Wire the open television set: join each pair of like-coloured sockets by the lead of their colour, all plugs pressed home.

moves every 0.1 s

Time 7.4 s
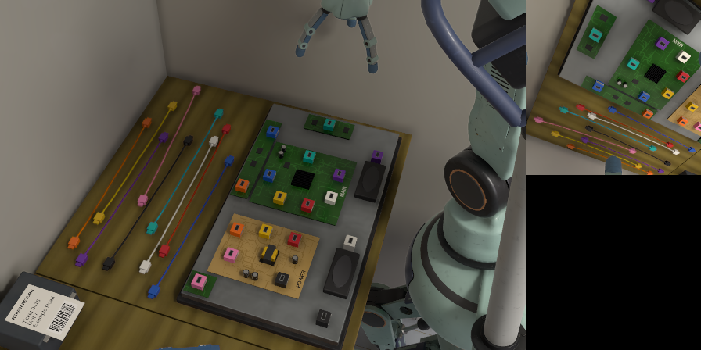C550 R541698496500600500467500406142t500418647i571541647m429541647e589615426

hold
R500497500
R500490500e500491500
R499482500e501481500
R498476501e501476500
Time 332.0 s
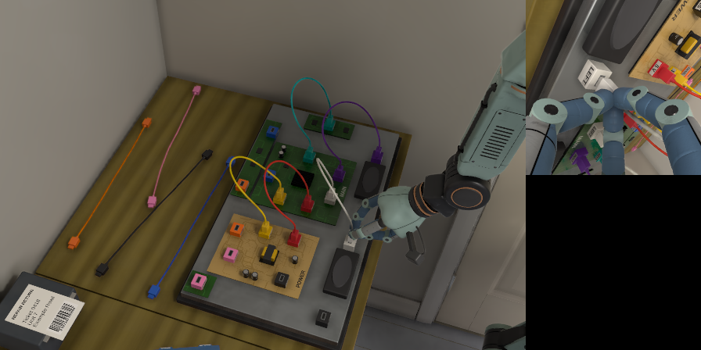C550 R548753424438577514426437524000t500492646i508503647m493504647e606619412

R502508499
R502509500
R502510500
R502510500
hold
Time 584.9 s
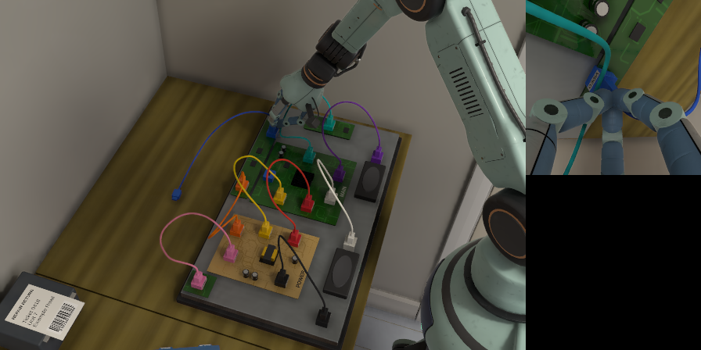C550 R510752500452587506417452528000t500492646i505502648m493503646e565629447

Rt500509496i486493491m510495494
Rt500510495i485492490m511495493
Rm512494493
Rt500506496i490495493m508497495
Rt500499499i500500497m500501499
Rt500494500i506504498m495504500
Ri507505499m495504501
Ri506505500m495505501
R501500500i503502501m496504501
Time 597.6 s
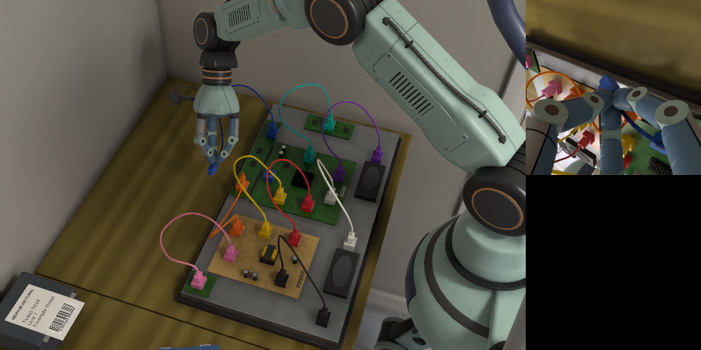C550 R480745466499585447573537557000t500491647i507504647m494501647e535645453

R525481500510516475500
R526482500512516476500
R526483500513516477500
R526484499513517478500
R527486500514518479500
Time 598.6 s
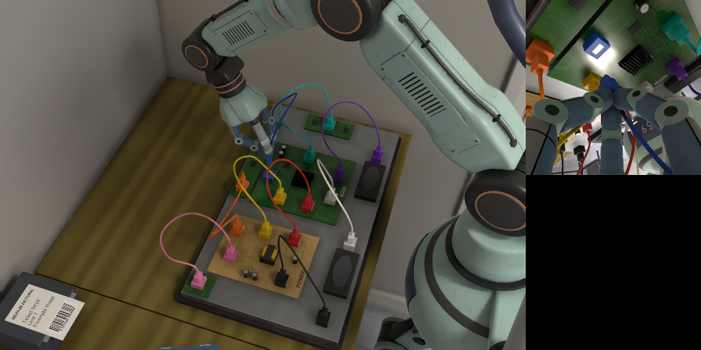C550 R504742467544588482589454493000t500491647i507503647m494501647e536633441

R500524499510508492500
R500515499505504496500
hold
hold
hold
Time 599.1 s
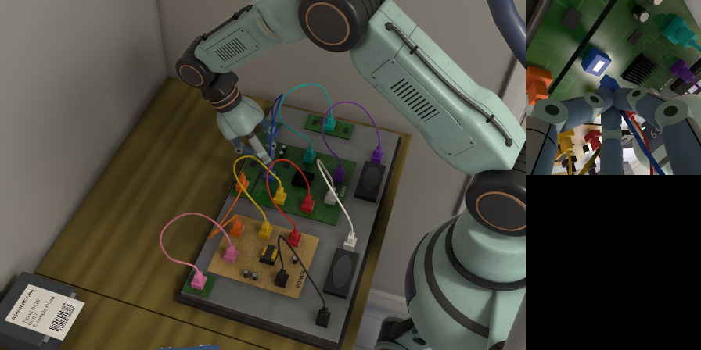C550 R504747467548586485585450485000t500491647i507503647m494501647e532638441

hold
hold
hold
R500505502501504500500
R500509503502507501500
R500509502502505501500
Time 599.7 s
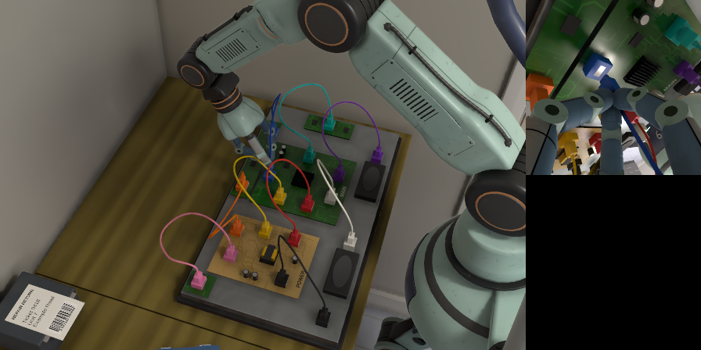C550 R504749468547587484585451480000t500491647i507503647m494501647e532639442

R500506500
R500503500
hold
hold
hold
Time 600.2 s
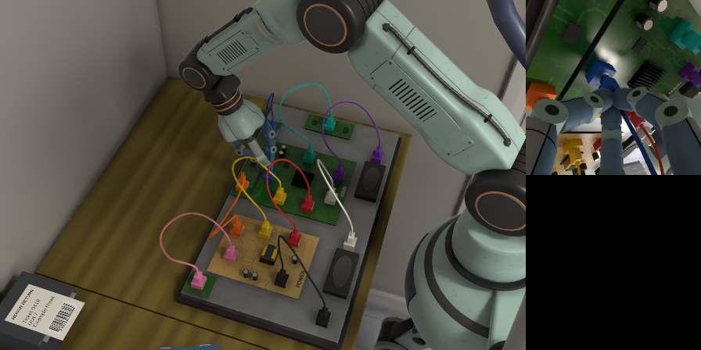C550 R504751468546587484585451479000t500491647i507503647m494501647e531639443

hold
hold
R500500499499501500500
R501501499498501500500
R501502500
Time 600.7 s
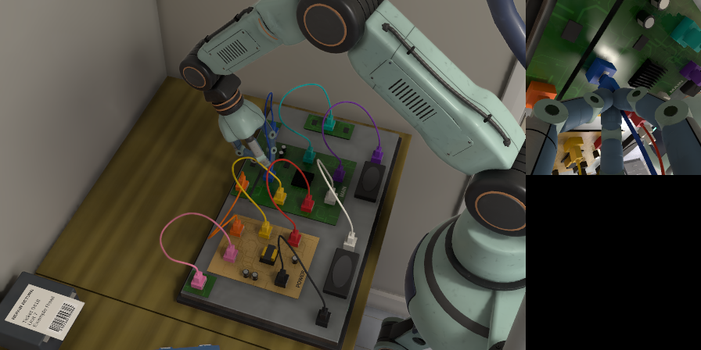C550 R504751468546587482584451479000t500491647i507503647m494501647e532640443

R500503500
R500504500
R500505500
R500507500
R499510500
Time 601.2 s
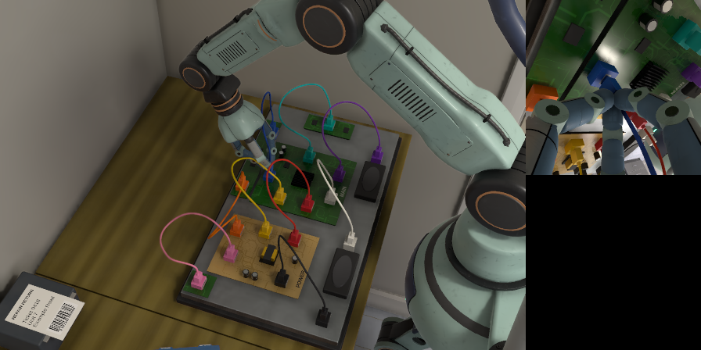C550 R504752468546587482584451479000t500492647i507505647m494503647e531641443

R499512500
R500512500
R500513500500500500500
R500515500
hold
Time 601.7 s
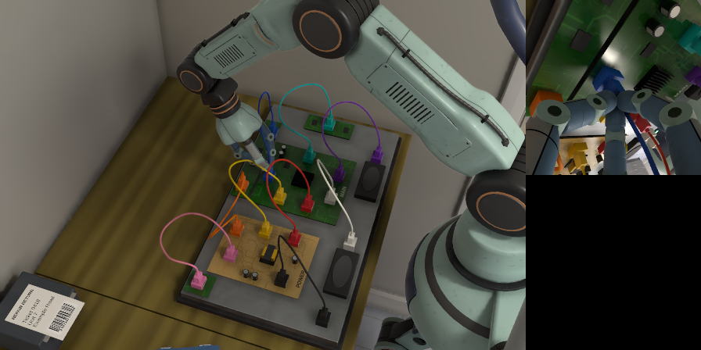C550 R503754468547587482584450479001t500495646i507508647m494506647e530643444

hold
hold
R503511499
R503507499
R504503499
R504500499
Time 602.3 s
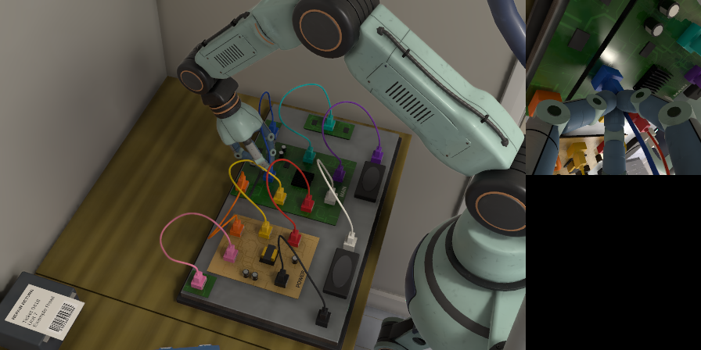C550 R503754468547587482584450479000t500494646i507507647m494505647e530642444

R503499499m510494495
R502499499
R501499499
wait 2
Rt500504498i493496496m507497496
Rt500495499i502502498m497503498
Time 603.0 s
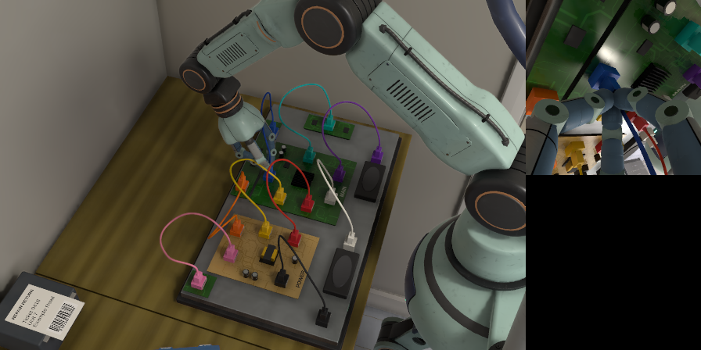C550 R504753468546587482584451479000t500492647i507504647m494502647e531641443

Rt500485500i512507499m487509499
Rt500483500i515509500m484512500
Ri515510500m484511500
Ri508505500m491505500
Rt500498500i503502500m497502500
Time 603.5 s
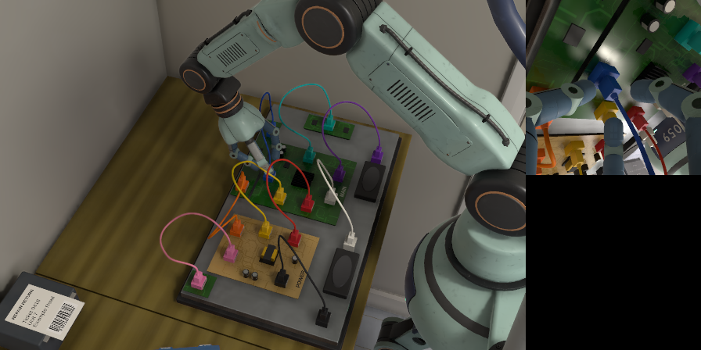C550 R504753468546587482584451479034t500475647i522512646m479513646e531641443

hold
hold
hold
R495492502
R486479506
R476469510
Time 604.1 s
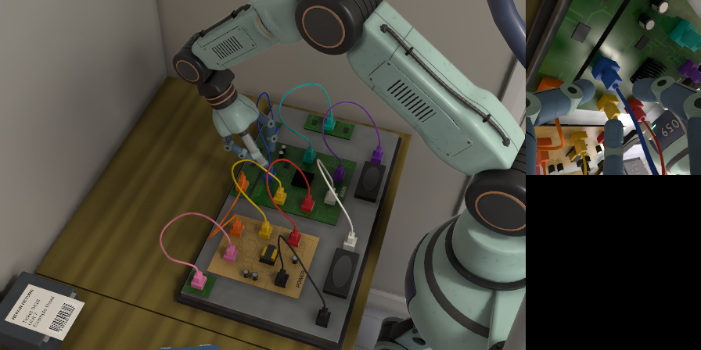C550 R500747470546587482584451479037t500474647i523513646m477514646e531641443

R467465513
R463462513
R465459513
R473455510
R484452506
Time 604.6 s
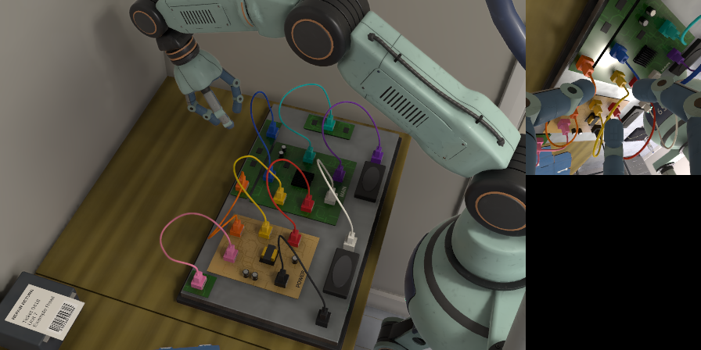C550 R484724475546587482584451479037t500474647i523513646m477514646e527646444

R492453503
R496460501
R498473501
hold
R500498500
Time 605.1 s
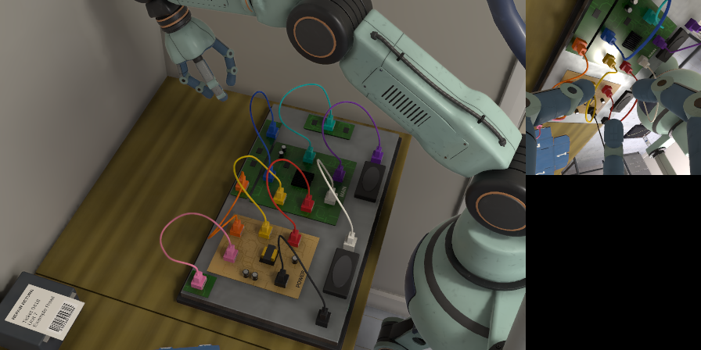C550 R482709476546587482584451479037t500474647i523513646m477514646e528645443

hold
hold
hold
hold
hold
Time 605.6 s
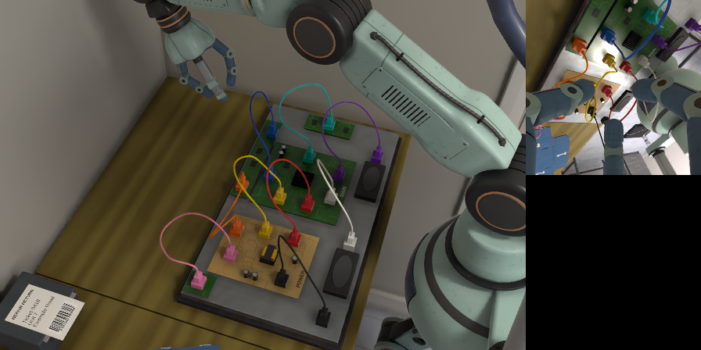C550 R482709476546587482584451479037t500474647i523513646m477514646e528645443

hold
hold
hold
hold
hold
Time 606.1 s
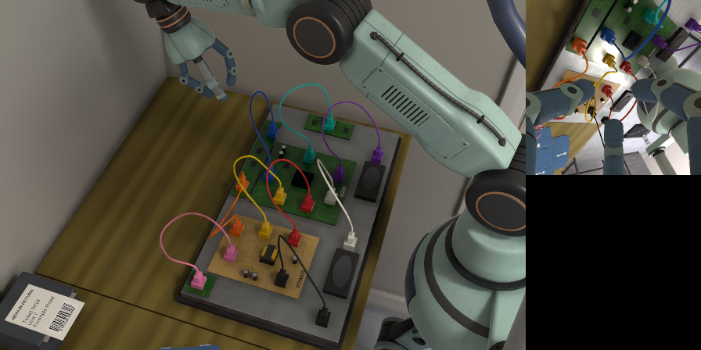C550 R482709476546587482584451479037t500474647i523513646m477514646e528645443

done
